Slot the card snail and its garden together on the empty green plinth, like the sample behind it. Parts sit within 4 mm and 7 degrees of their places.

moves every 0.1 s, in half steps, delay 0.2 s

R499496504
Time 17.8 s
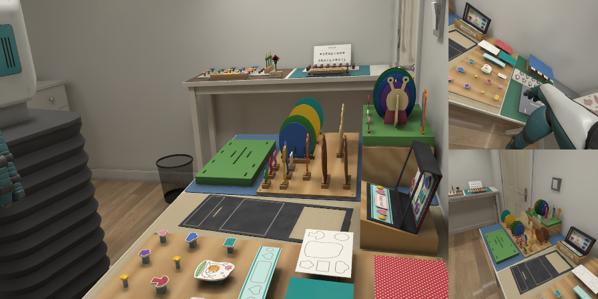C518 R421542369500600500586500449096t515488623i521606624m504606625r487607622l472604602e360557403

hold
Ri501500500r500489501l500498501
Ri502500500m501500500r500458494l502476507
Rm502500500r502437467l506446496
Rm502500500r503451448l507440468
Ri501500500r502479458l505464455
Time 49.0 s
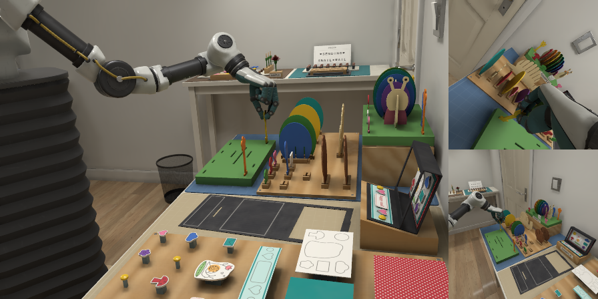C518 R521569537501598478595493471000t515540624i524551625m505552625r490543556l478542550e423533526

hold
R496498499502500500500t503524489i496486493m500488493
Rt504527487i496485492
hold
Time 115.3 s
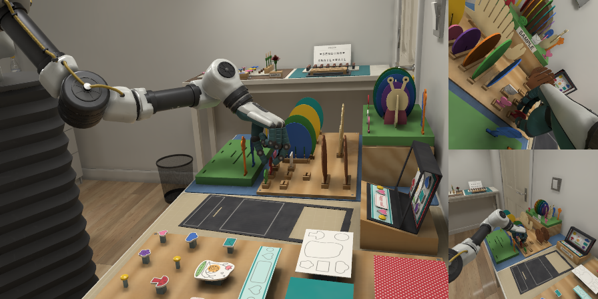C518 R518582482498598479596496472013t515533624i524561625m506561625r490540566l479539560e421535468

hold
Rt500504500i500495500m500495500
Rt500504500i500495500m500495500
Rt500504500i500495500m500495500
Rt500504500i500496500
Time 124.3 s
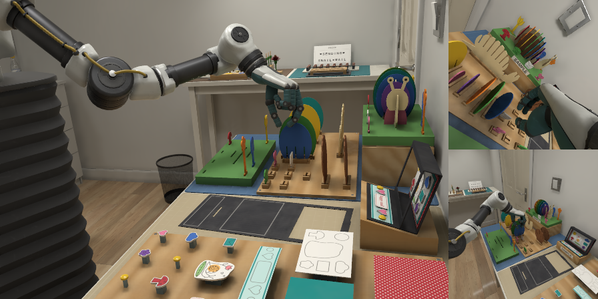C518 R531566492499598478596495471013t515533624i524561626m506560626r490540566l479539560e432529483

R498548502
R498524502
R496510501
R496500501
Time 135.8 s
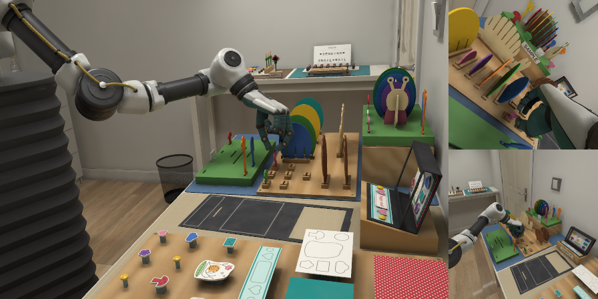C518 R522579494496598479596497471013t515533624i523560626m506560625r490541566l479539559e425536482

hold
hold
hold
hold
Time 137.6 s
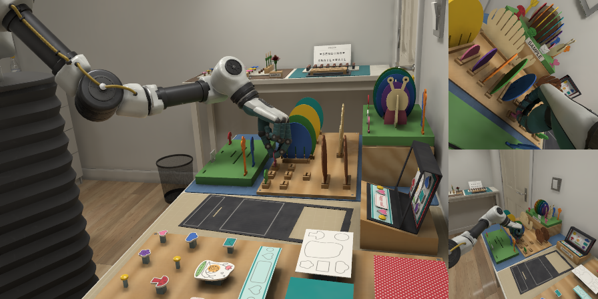C518 R522581494497598479596497471000t515541624i523553626m505553625r490540561l479540555e425536481

R466394498r500501497l500500498
R442400494498500500500
R416424493496500499500
R396452492494498499500r499501499l500501499
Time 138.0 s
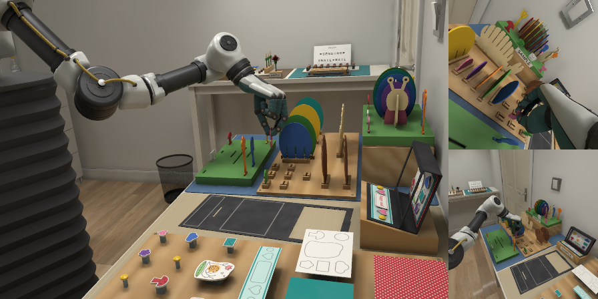C518 R519564494497598479596496471000t515540624i525552625m505553625r490541558l479540553e425533473

R384482492494498499500
R380504491494500499500
R386526492496500501500r500501499l500501499
R395550494496500501500
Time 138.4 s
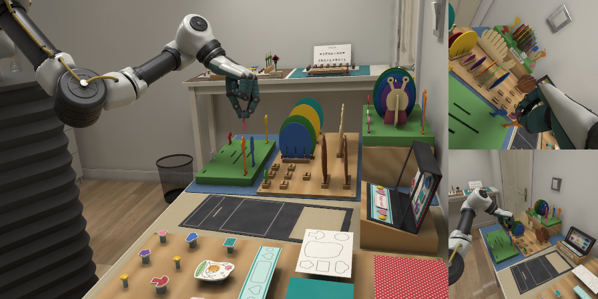C518 R499556492499597476596494472000t515540624i525552625m505553625r490542557l478541552e417533458

R418570496496500501500
R443582498
R469578501
R487562502
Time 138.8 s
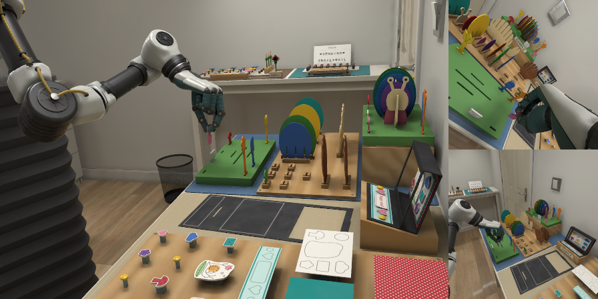C518 R481566491500596473596493472000t515540624i525552625m505553625r490543556l478542551e402540455

R496540501
R500520502
hold
R500500502
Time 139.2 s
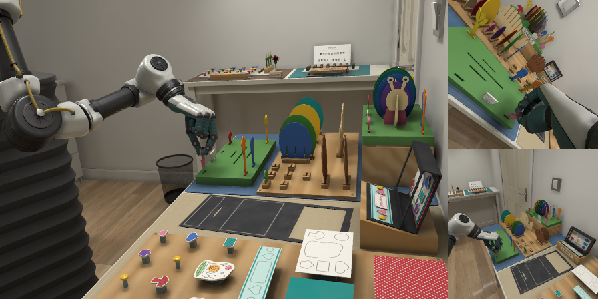C518 R478577491499596473596493472000t515540624i525552625m505553625r490543556l478542551e396543457

hold
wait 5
R499498504500502498500
R499500504498508498500
R499502504498510498500
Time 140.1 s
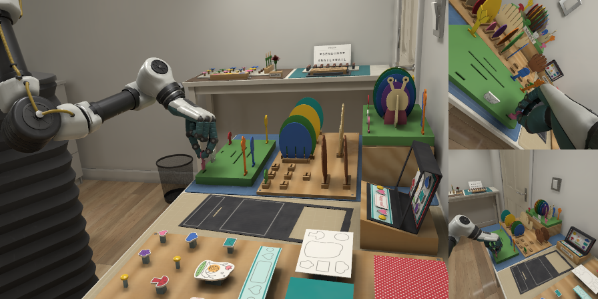C518 R479578491499596473596493472000t515540624i525552625m505553625r490543556l478542551e396543457

R500504502500506500500
R500506502
R500506500
R498506500504500499500
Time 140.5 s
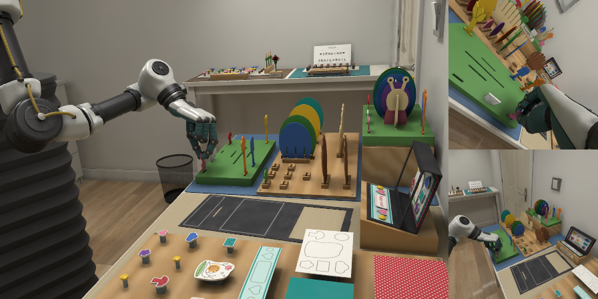C518 R479579491499596473594492468000t515540624i525552625m505553625r490543556l478542551e395544460

R496506497511500496500
R496506497513500496500i496489495
R498506498
R500506500
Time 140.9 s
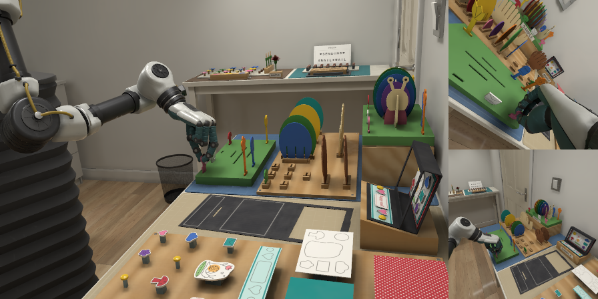C518 R478581490500598478594492467000t515540624i524552625m505553625r490543556l478542551e395543456

R500508502
R500510502
R500510502
R498508502
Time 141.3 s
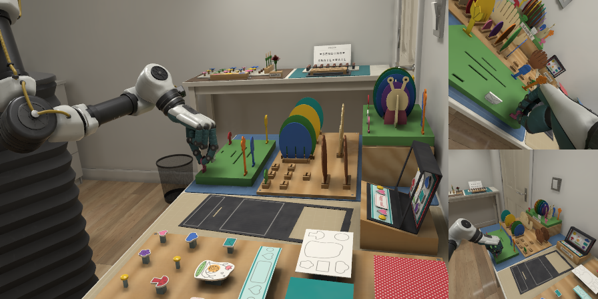C518 R479582490500598479594493467000t515540624i524552625m505553625r490543556l478542551e394543455

hold
hold
R500498502
hold
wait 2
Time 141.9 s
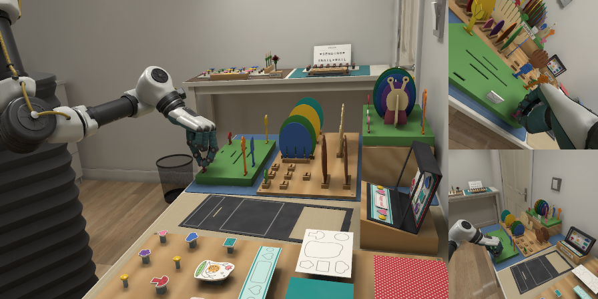C518 R479583490500598479594493467000t515540624i524552625m505553625r490543556l478542551e394543456

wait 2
Rt502513495i498493497m500494497
Rt500503499i500498499m500499499
Rt500498500i500501500m500502500
Rt500497500i500503500m500503500
Rt500495500i500507500m500505500r500500501l500500501
Rt501494500i500507500m500505500r500500503l500498504
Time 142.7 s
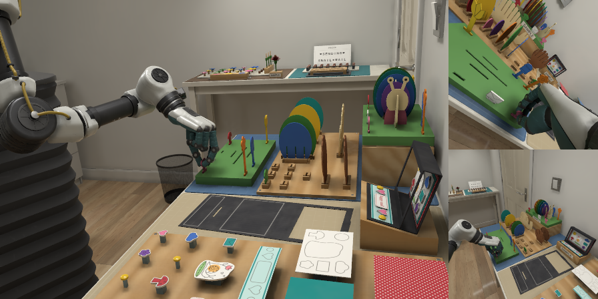C518 R479583490500598479594493467002t514538624i524554625m505555625r490543556l478542551e394543456

Rt501497500r500499503l500499503
Rr500498506l501498505
R500488502m501501500r500499504l500500503
R500462502r500500504l500500503
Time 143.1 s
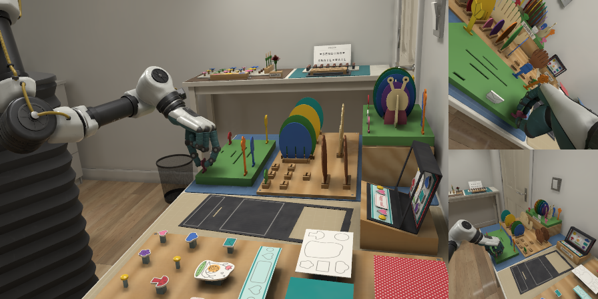C518 R479583490500598479594493467012t515533624i524561625m506560625r490541560l478540555e394543456

R507432497r500500502
R520406491r500500502l501500501
R536400480500500502500r500500502l501500501
R556412469500498502500
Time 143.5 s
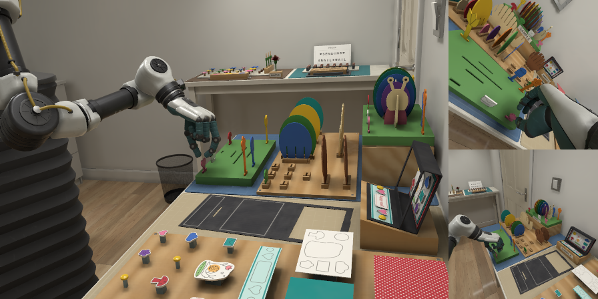C518 R480573489501598479594493467012t515534624i524561625m506561625r490541564l478540558e400538450

R570436460499498504500r500499501l500499501
R585464454499498504500
R597484448501498504500
R603508445501498504500
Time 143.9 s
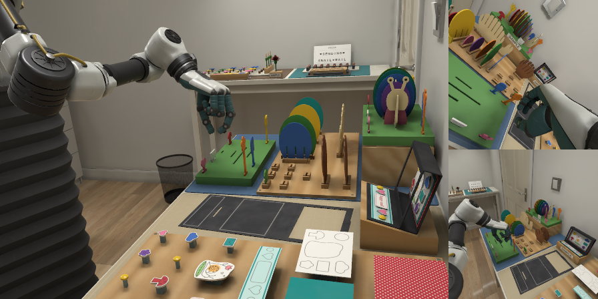C518 R493560482499598479595494469012t515534624i524561625m506561625r490540566l478539559e419513436

R599528446
R576556459500498502500
R550572472
R524574488
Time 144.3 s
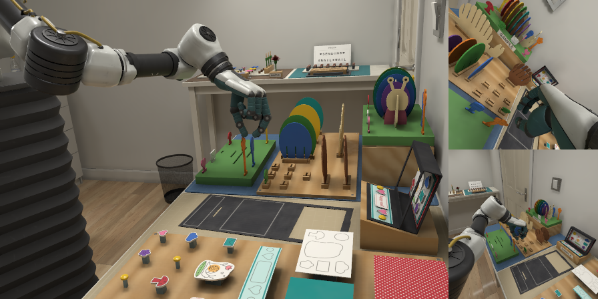C518 R511564471496598480595497469012t515534624i524561625m506561625r490540566l478539559e423515441

R509558497
R500536502
R498516502
hold
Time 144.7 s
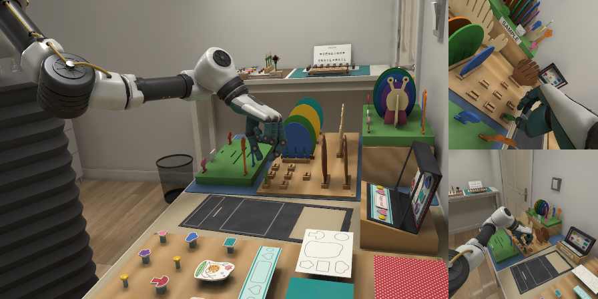C518 R515576469496598479595498470012t515534624i524561625m506561625r490540566l478539559e420525450

R498498502500500500500
R498498502
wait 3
R498512500
R496526499
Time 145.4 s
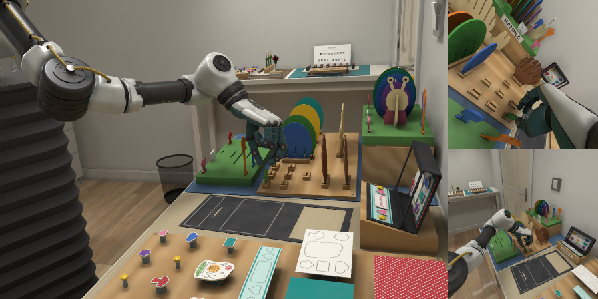C518 R515577469496598479595497470012t515534624i524561625m506561625r490540566l478539559e420526450

R496536499
R498530502
R498518502
hold
